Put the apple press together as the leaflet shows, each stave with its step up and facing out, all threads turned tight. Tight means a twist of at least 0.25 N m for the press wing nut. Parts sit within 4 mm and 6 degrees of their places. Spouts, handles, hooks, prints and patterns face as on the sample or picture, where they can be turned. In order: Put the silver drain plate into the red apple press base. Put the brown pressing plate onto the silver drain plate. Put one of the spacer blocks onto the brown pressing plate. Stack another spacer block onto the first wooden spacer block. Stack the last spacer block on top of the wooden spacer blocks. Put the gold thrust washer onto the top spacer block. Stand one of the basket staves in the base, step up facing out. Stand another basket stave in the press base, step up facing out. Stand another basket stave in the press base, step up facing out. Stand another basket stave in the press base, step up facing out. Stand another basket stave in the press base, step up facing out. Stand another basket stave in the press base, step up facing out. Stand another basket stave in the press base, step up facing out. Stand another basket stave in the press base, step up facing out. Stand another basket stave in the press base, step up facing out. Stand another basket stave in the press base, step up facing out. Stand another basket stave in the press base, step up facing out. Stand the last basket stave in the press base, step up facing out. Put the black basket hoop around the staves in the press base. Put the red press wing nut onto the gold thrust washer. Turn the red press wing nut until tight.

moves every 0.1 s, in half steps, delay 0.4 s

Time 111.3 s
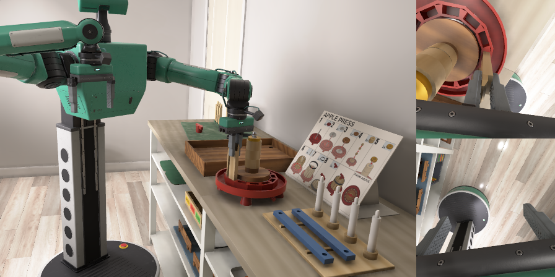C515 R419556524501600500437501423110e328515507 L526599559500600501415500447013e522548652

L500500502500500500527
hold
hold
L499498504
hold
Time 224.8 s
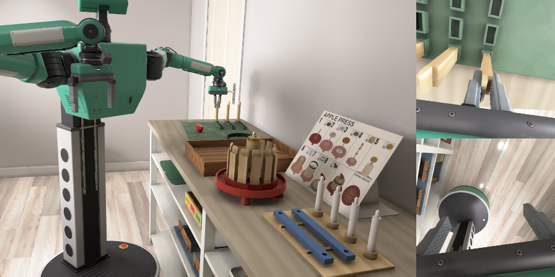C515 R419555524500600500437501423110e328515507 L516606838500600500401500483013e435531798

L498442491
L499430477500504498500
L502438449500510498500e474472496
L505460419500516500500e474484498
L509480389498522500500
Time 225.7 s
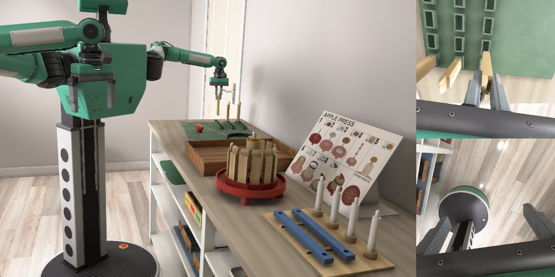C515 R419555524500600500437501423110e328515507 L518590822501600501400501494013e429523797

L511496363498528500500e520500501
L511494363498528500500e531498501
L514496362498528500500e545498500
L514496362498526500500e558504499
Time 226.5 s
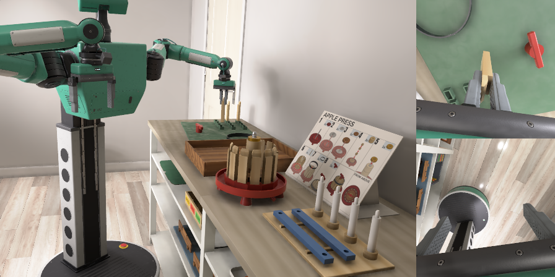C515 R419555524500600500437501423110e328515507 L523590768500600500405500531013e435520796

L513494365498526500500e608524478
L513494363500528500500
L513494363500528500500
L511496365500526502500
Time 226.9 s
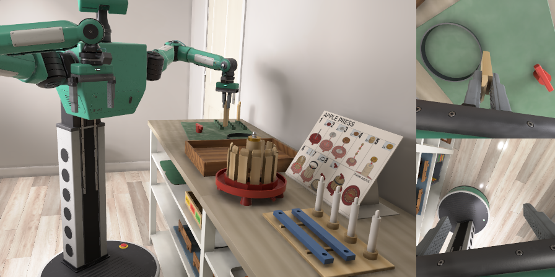C515 R419555524500600500437501423110e328515507 L526589739500600500413500549013e450522795

L511496365498526500500
L511496365498526500500
L511494365500528500500
L513494363500528500500
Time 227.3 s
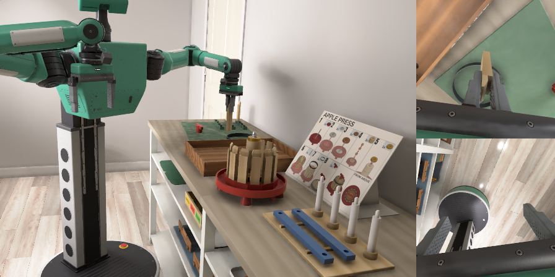C515 R419555524500600500437501423110e328515507 L530588711499600501424499565013e475527789

L513496363500526500500
L513494363498526500500
L511494365498528500500e582528376
L511494367499528498500e572522367
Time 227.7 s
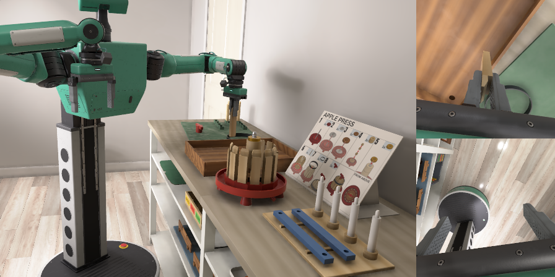C515 R419555524500600500437501423110e328515507 L533588678499600501440499580013e506537767

L513494365500526498500e562516365
L513494365500526500500e551512360
L513494365498526500500e539508361
L513496365498528500500e528506361
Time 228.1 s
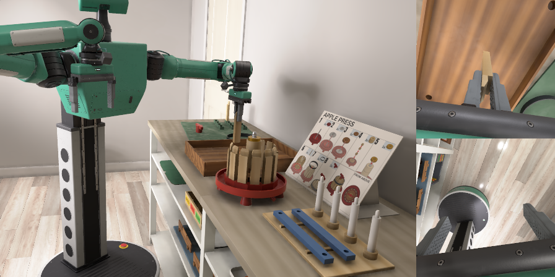C515 R419555524500600500437501423110e328515507 L535587653499600501455499589013e521542747

L513496367499528498500e519500365
L512496369499526498500
L513494376498524500500
L512500398498520500500
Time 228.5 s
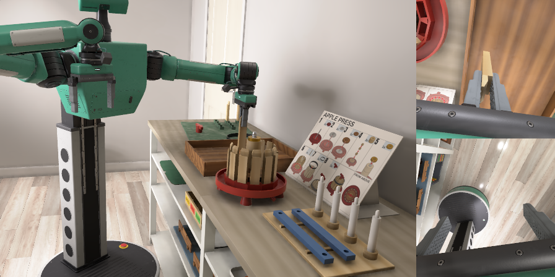C515 R419555524500600500437501423110e328515507 L538587624499600501473498596013e531545719

L509510426499516498500
L505520462
L503524488498504500500
L502518500
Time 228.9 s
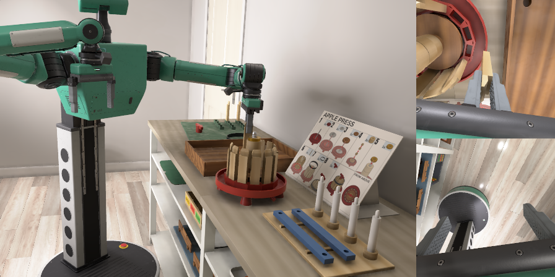C515 R419555524501600500437501423110e328516507 L541586596499600502492498600013e534544691

hold
hold
hold
hold
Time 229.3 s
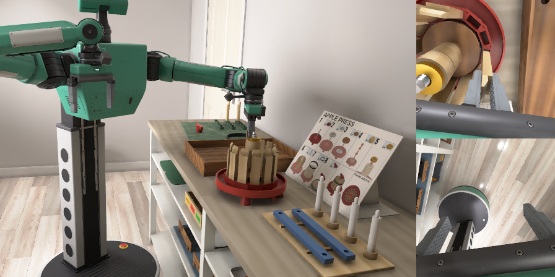C515 R419555524501600500437501423110e327516507 L542591589499600501498499600013e532546680

hold
L501498506
L501498506
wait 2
L499504504502498500500
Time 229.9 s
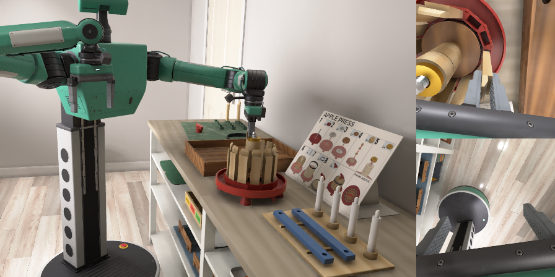C515 R419556524501600500437501423110e327516507 L542591588499600501498499600013e532546680

L499510504
L498514501
L498514501
L499516504
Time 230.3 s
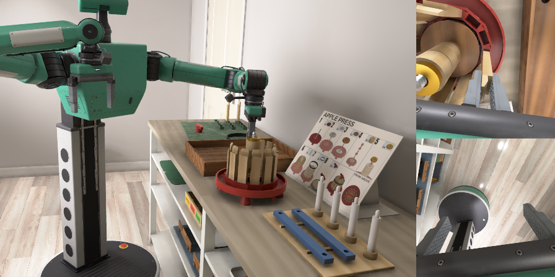C515 R419556524501600500437501423110e328516507 L542591589499600501497499600013e532546681

L499518504
L500520502
L500520502
L500516502
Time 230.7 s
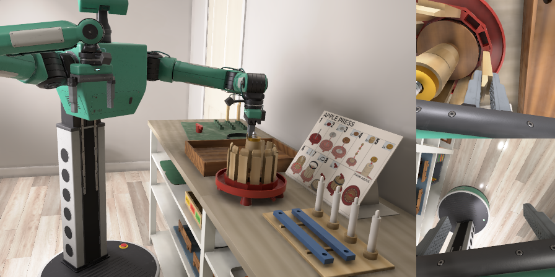C515 R419556524501600500437501423110e328516507 L542595589499600502497498600013e532547680

L499510504
hold
hold
hold
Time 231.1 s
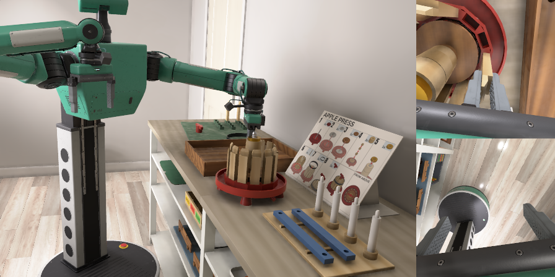C515 R419556524501600500437501423110e328516507 L542599589499600502497498600013e532550681

L500502502502500500527
hold
hold
hold
hold
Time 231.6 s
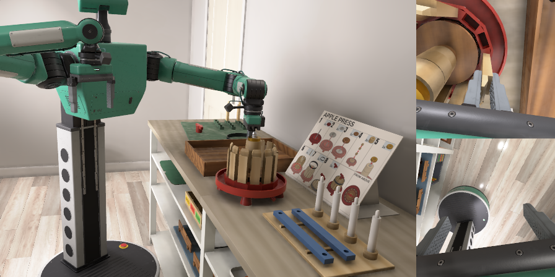C515 R419556524501600500437501423110e328516507 L542600589499600502497498600013e532550681

hold
L499482504
L499464504
L499438504
L498424510498498500500
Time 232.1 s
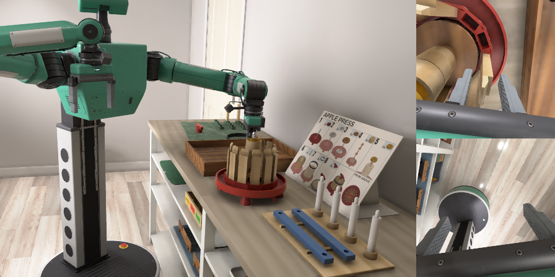C515 R419556524500600500437501423110e328516507 L542600589499600502497498600040e532550680

L500438527500496500500
L501466549500492500500
L504488581500484500500
L502498607500478500500
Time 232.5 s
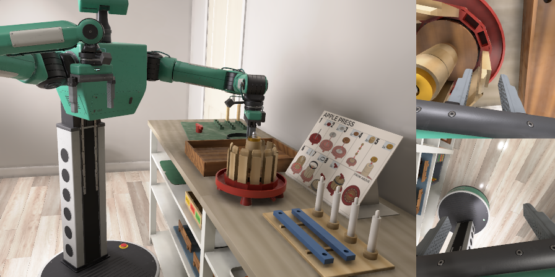C515 R419556524500600500437501423110e328516507 L542591589499600502496498600040e532545681

L499502629500476500500
L496504639500474502500
L496504641500474502500
L496502641500474500500
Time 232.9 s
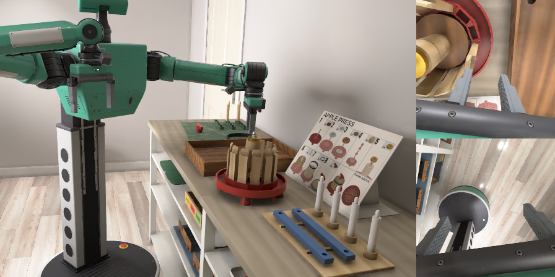C515 R419556524501600501437501423110e328516507 L542585602499600502488498599040e534544696

L494504640500472500500
L492504640500472500500
L492504640501474502500
L492502640501474502500
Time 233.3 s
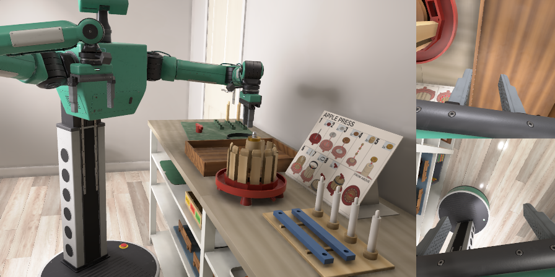C515 R419555524501600500437501423110e328516507 L542585630499600501470499595040e530544724

L492502638500472500500
L492502640500472500500
L492502640500474500500
L492502638500474500500
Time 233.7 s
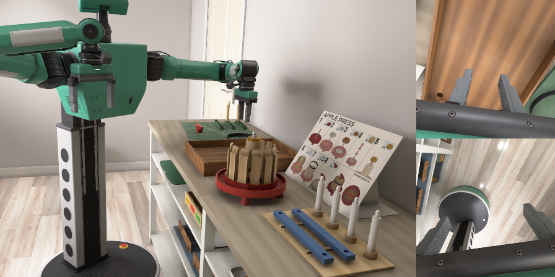C515 R419555524501600500437501423110e328516507 L541586659499600501452499588040e518541752

L492504638502472500500
L492504638502472500500
L492502638500474500500e396470560
L492500638500474500500
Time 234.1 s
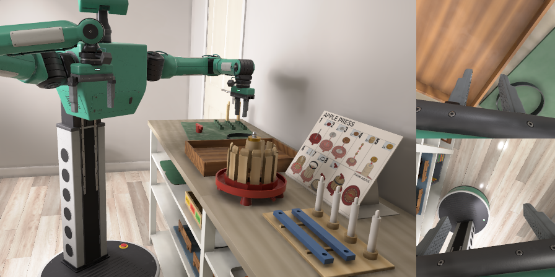C515 R419555524500600500437501423110e328516507 L540587688499600500435499576040e498534775

L492502638500472500500
L492504640500472500500
L492502638500474498500e416484524
L492502638502474499500e424492519
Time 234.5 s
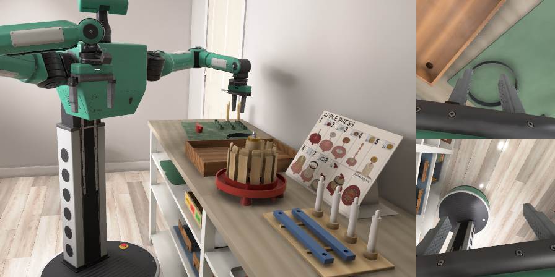C515 R419555524500600500437501423110e328515507 L539588714499600500423499564040e481528786

L492502638502474500500
L492502640500472500500
L494502640500472500500
L492502638500472498500e466500504
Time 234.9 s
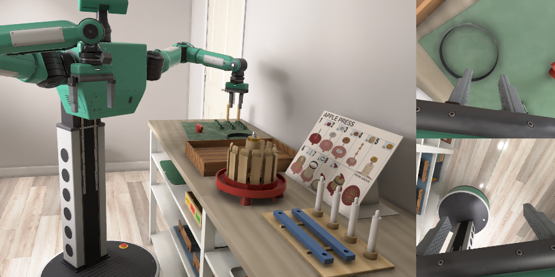C515 R419555524500600500437501423110e328515507 L537589747499600500411500545040e456523794

L492502638502474499500e472506504
L492502638502474500500e483506502
L492502638502474500500e496504501
L492502638500472498500e504506501
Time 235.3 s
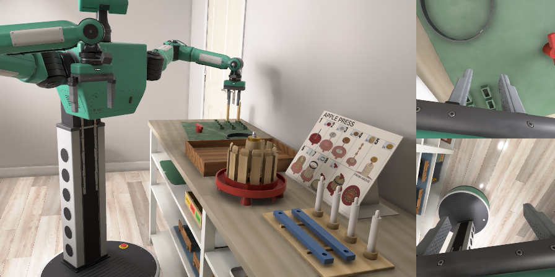C515 R419555524500600500437501423110e328515507 L536589776499600499404499526040e446521796

L492502638500472498500e516508500
L493502636502474500500e527514498
L496502624502476500500
L497502608502480499500
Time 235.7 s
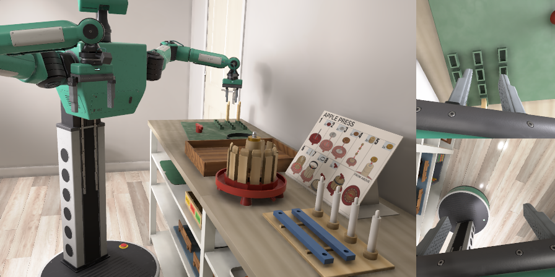C515 R419555524501600500437501423110e328515507 L535590802499600499400499510040e444522796

L496500577502484499500
L497498547502490500500
L497498520
hold
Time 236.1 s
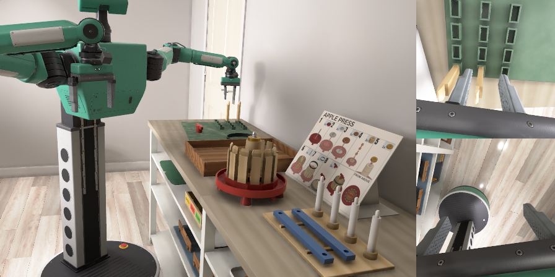C515 R419555524500600500437501423110e328515507 L534591833499600499401499488040e451526796

hold
hold
hold
hold
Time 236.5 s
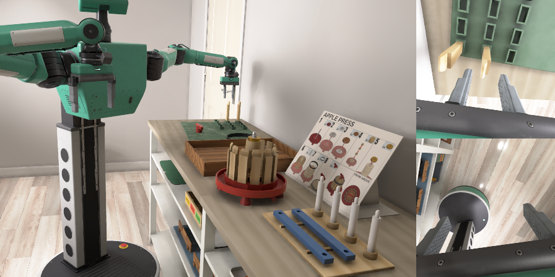C515 R419555524500600500437501423110e328515507 L534591842499600500402499483040e454526795

L499498498
L497496495
hold
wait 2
L498508501500500498500
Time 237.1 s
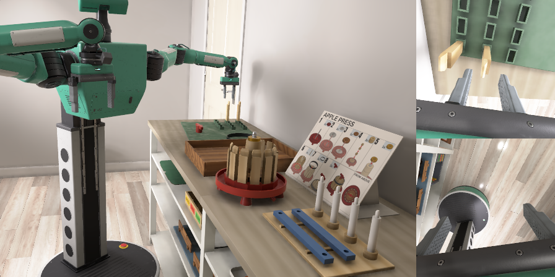C515 R419555524500600500437501423110e328515507 L534591842499600500402499483040e454526795

L498520501
L496538501
L498550500
L498548500
